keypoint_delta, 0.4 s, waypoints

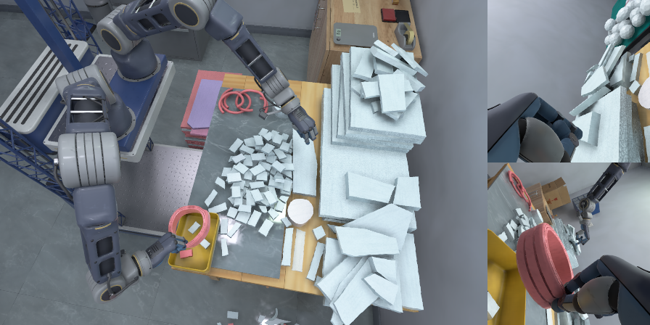R -195 810 180, 53 84 14, 55 -46 70, 0, tips 11 33 106, 15 45 106, 5 37 55, -9 35 48. L 192 757 499, 38 89 -24, -46 41 79, 0, tips 18 -37 68, 15 -40 104, 5 -37 62, -8 -34 55. Camera 972, -2 87 49, 100 2 0

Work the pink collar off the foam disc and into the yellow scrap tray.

R501552500500500498500500498t503514497i501488496m500500499r500500500 L500500500t500500500i500500500m500500500r500500501
